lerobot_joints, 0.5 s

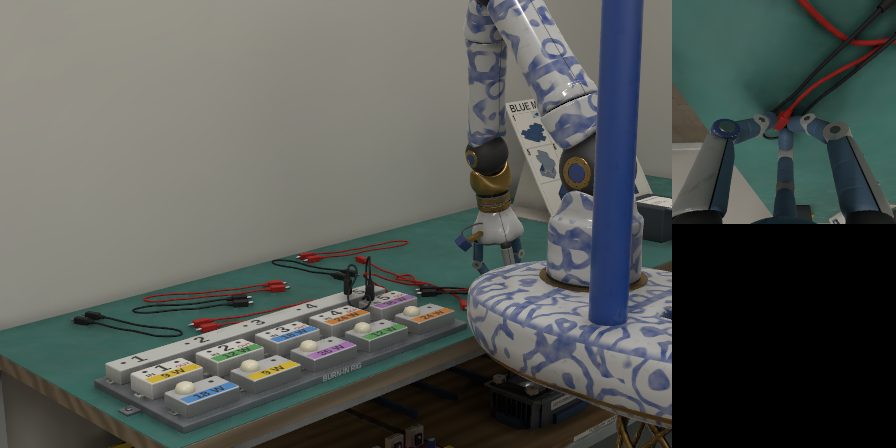R joints 2 31 -21 137 -7 12 21, 345 -161 19, -3 -21 -98, 83 -55 9, 10, tips 0 -17 146, 9 8 144, -7 7 143. Torso joints 491. Base. Camera -785 1352 599, 70 -67 -24, -70 -72 -2
{"j1.pos": 1.7, "j2.pos": 30.5, "j3.pos": -20.7, "j4.pos": 136.6, "j5.pos": -6.5, "j6.pos": 12.0, "j7.pos": 21.2, "grip.pos": 7, "thumb_x.pos": 0.0, "thumb_y.pos": -17.0, "thumb_z.pos": 146.0, "index_x.pos": 9.1, "index_y.pos": 7.7, "index_z.pos": 144.0, "middle_x.pos": -7.4, "middle_y.pos": 7.0, "middle_z.pos": 143.2, "t1.pos": 491.4, "forward.pos": 0.0, "left.pos": 0.0, "turn_left.pos": 0.0}

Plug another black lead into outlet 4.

{"j1.pos": 0.9, "j2.pos": 19.3, "j3.pos": -22.5, "j4.pos": 137.0, "j5.pos": -4.5, "j6.pos": 21.6, "j7.pos": 22.6, "grip.pos": 21, "thumb_x.pos": 0.0, "thumb_y.pos": -23.6, "thumb_z.pos": 147.0, "index_x.pos": 20.1, "index_y.pos": 11.6, "index_z.pos": 146.5, "middle_x.pos": -20.3, "middle_y.pos": 11.6, "middle_z.pos": 146.5, "t1.pos": 491.5, "forward.pos": 0.1, "left.pos": -0.2, "turn_left.pos": 0.0}
